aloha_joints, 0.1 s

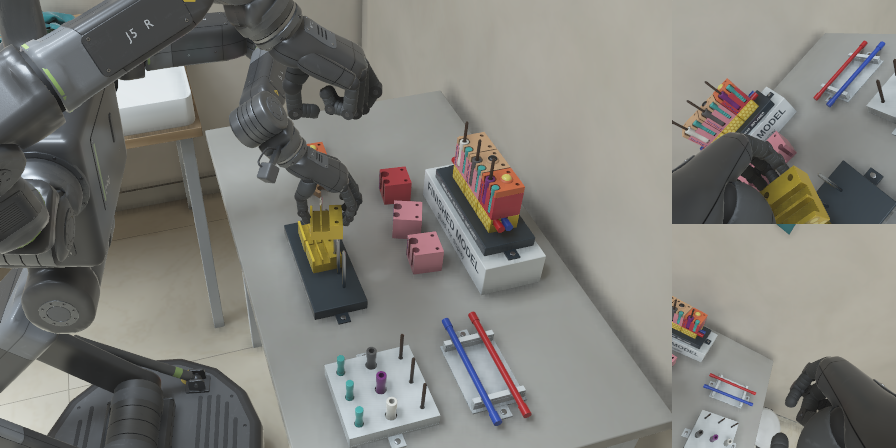R joints -4 143 40 94 125 -73 35, 424 -242 533, 0 0 -100, 100 0 0, 16, tips 17 25 106, 17 68 108, 6 43 74, -10 40 66, -21 39 60. L joints 88 20 -88 117 50 -94 91, 426 -7 168, -1 0 -100, -100 6 1, 51, tips 14 -13 124, 21 -80 125, 4 -79 126, -13 -79 121, -28 -76 109. Torso joints 278. Base. Camera 381 -965 1037, 5 73 -68, 100 -7 -1
[1.544, 0.352, -1.536, 2.045, 0.867, -1.639, 1.591, 0.53, 0.014, -0.013, 0.124, 0.021, -0.080, 0.125, 0.004, -0.079, 0.126, -0.013, -0.079, 0.121, -0.028, -0.076, 0.109, -0.077, 2.489, 0.706, 1.636, 2.184, -1.280, 0.615, 0.16, 0.017, 0.025, 0.106, 0.017, 0.068, 0.108, 0.006, 0.043, 0.074, -0.010, 0.040, 0.066, -0.021, 0.039, 0.060, 0.278, 0.000, 0.000, 0.000]

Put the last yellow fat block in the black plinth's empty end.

[1.526, 0.226, -1.544, 1.929, 0.856, -1.762, 1.755, 0.38, 0.014, -0.031, 0.121, 0.021, -0.071, 0.124, 0.004, -0.072, 0.124, -0.012, -0.077, 0.122, -0.028, -0.076, 0.109, -0.078, 2.489, 0.706, 1.638, 2.184, -1.278, 0.616, 0.17, 0.017, 0.025, 0.106, 0.017, 0.068, 0.108, 0.006, 0.043, 0.074, -0.010, 0.040, 0.066, -0.021, 0.039, 0.060, 0.278, 0.000, 0.000, 0.000]
